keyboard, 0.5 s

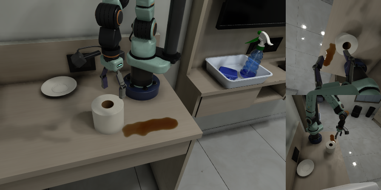R -66 334 429, 0 100 0, -78 0 62, 58. Camera 546, 4 63 77, 100 -6 0

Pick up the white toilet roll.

> a4 f58 w20 e5
